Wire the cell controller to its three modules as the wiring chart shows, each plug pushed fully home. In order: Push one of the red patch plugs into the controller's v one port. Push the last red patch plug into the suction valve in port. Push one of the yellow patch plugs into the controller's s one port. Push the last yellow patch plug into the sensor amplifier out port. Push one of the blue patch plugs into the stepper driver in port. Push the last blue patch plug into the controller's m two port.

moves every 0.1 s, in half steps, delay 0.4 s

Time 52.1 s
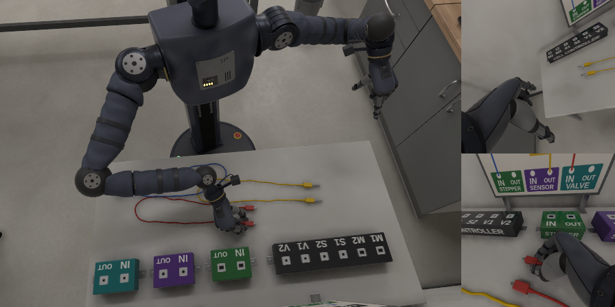C565 R514745297564577496493501400004t516531624i516557625m506544573r490540564l479539558e408688315 L608686380500600500461500592072t515512623i515394624m506456574r490460566l479461560e611690462

R506456499487486517500m500500497r500501497l500500498e512458484
R511454499483482522500e518456483
R518454496482480524500m500500497l500501499e525458484
R522456494481478525500e528454484
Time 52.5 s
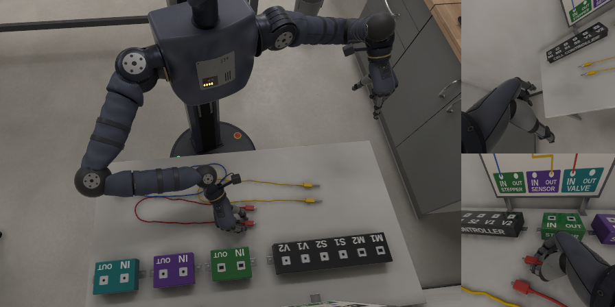C565 R514741297561579496496498400005t515531624i516558626m506544569r490540561l479540555e409685314 L608686380500600500461500592072t515512623i515394624m506456574r490460566l479461560e611690462

R526460492481478525500e535452484
R530462490481478525500
R534466488481478525500
R537470488481480525500
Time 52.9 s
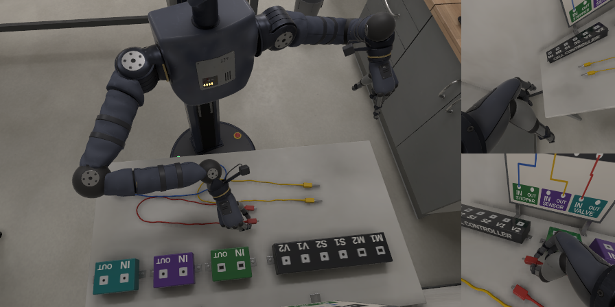C565 R517732297547588492513484402005t515531624i516558625m506544566r490541559l478540553e414676311 L608686380500600500461500592072t515512623i515394624m506456574r490460566l479461560e611690462

R540474488479480524500
R540476488480478523500
R540478488482478524500e554460499
R543478487481480525500
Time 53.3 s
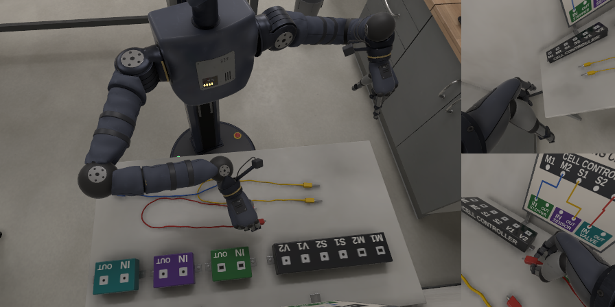C565 R524725294531594485532474409005t515531624i516558625m506544566r490541559l478540553e424666308 L608686380500600500461500592072t515512623i515394624m506456574r490460566l479461560e611690462

R543480487481480525500
R543484487482478524500t502507498r500501499l500501499
R543484487482478524500t502507499
R541484486479480524500
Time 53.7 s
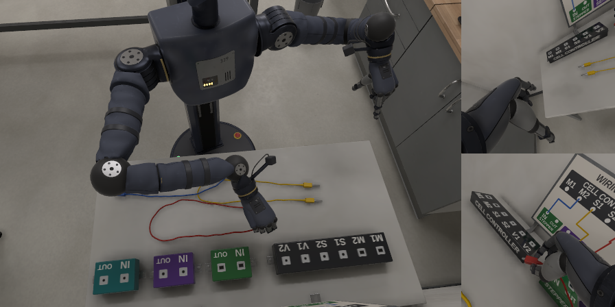C565 R533720291517595474551469420005t515531624i516558625m506544566r490541559l478540553e435658308 L608686380500600500461500592072t515512623i515394624m506456574r490460566l479461560e611690462

R541484486479480524500t500507499e553472513
R543486487482478524500e549470515
R544486486482478524500
R542488482482480524500
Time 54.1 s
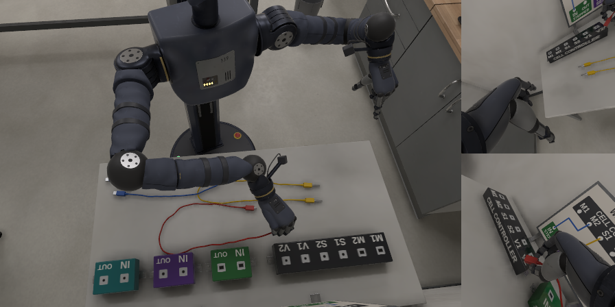C565 R542716287504592462569470434005t516531624i516558625m506544566r490542558l478541552e446653309 L608686380500600500461500592072t515512623i515394624m506456574r490460566l479461560e611690462

R540494480482480524500t500508498i501493498
R540500480479478524500i501494498m500500499
R537506478479478524500t500509497i501492497e537514511
R532512474482478524500t500510497i502491497m500501498r499501499l500500499e532526507
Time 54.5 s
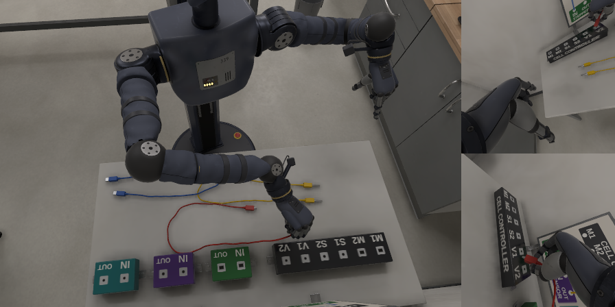C565 R551713283494586449584476450005t516531625i516558625m506544566r490542558l478541552e458647313 L608686380500600500461500592072t515512623i515394624m506456574r490460566l479461560e611690462

R524524473482478524500t500511497i502489497e528528506
R515532474480480523500t500513496i502488496r500501499e520536503
R506532479483482519500t500514495i502486495m500500499e513534500
R501528486488484516500r500500499e502532497
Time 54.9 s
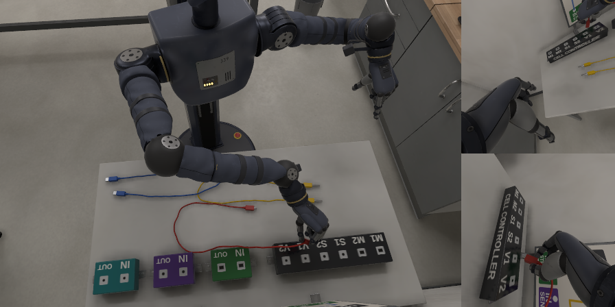C565 R559714278488576436594487468004t516532624i516558625m506545564r490542557l478541552e466650315 L608686380500600500461500592072t515512623i515394624m506456574r490460566l479461560e611690462

R497524488493490510500t500509497i501491497e496532495
R495522486t499505499i500494498e494528495
R499514492m500500501r500500501
Rl501500501
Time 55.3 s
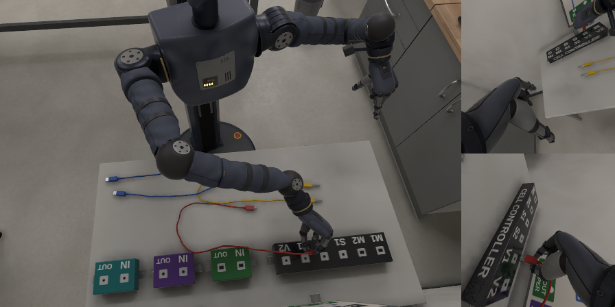C565 R561721273487565425598499482004t516532624i516558626m506545563r490543557l478541551e469657316 L608686380500600500461500592072t515512623i515394624m506456574r490460566l479461560e611690462

R499500502t500507498m500499502
hold
hold
R501504498492500504500
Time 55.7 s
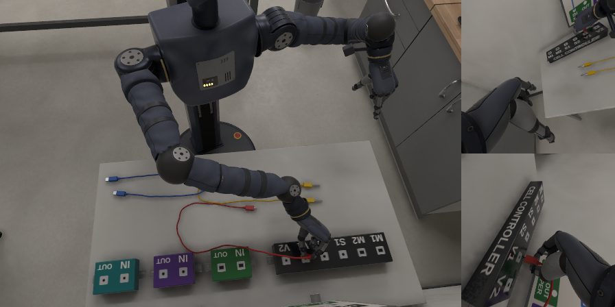C565 R561724271487564424599500484005t516531624i516558625m507545564r490543557l478541552e469661315 L608686380500600500461500592072t515512623i515394624m506456574r490460566l479461560e611690462

R501508498485500506500
R502508501487500507500
R500504500491500505500
R500506500
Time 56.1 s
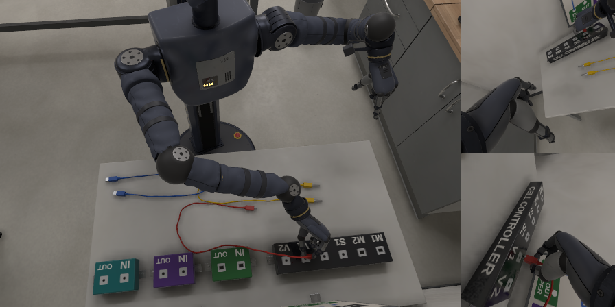C565 R560724271487562423599501484005t516532624i516558626m507544565r490543557l479541552e469661315 L608686380500600500461500592072t515512623i515394624m506456574r490460566l479461560e611690462

R498508499
R500510500
R500510500
hold
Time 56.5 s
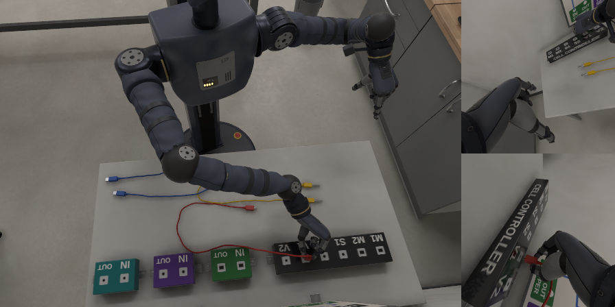C565 R561725270484556419599503484005t516532624i516558626m507544565r490543557l479541552e471662316 L608686380500600500461500592072t515512623i515394624m506456574r490460566l479461560e611690462

Rt500508498i501492498
Rt501506498i501494498
Rt501507498i501493498
Rt501509498i501491497
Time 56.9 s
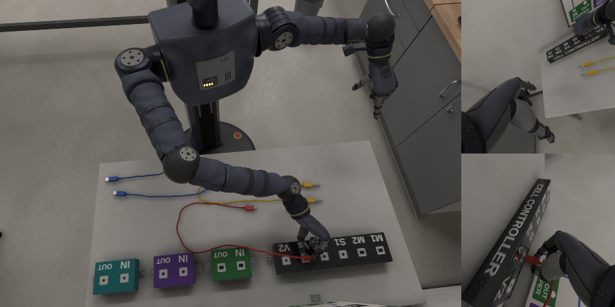C565 R561727270485556419599503484004t515532624i516558626m507544565r490543557l479541552e472664316 L608686380500600500461500592072t515512623i515394624m506456574r490460566l479461560e611690462

R498504499t502517495i503483494
R496508499t503527489i505473487
R493512500t505536482i508464479m500501499
R493516500t505537481i508462477r500500499l500500499
